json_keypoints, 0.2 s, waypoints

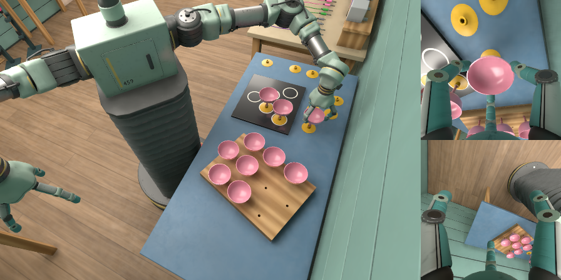R 437 -329 386, 0 0 -100, -57 82 0, 142, tips 0 -82 147, 71 41 147, -71 41 147. L 358 619 96, 0 0 -100, 75 66 0, 77, tips 0 46 146, 41 -23 147, -40 -23 147. Base. Camera 808 15 952, -52 15 -84, 39 92 -8
{"right": {"points": [437.2, -328.5, 505.8, 483.7, -395.0, 385.9, 390.9, -262.1, 385.8], "thumb": [0.0, -81.8, 146.7], "index": [70.7, 40.8, 146.7], "middle": [-70.7, 40.8, 146.7]}, "left": {"points": [357.7, 619.0, 215.8, 394.3, 651.0, 95.9, 321.8, 587.2, 95.6], "thumb": [0.0, 45.6, 146.4], "index": [40.6, -23.0, 146.7], "middle": [-40.3, -23.4, 146.5]}, "base": [0.0, 0.0, 0.000]}

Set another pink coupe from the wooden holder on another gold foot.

{"right": {"points": [437.3, -328.7, 505.8, 483.8, -395.1, 385.8, 391.0, -262.2, 385.8]}, "left": {"points": [357.5, 619.0, 201.1, 395.0, 651.9, 81.2, 320.5, 586.3, 81.0], "thumb": [0.0, 47.6, 146.4], "index": [41.6, -24.0, 146.7], "middle": [-42.3, -24.4, 146.5]}, "base": [0.1, -0.1, 0.000]}
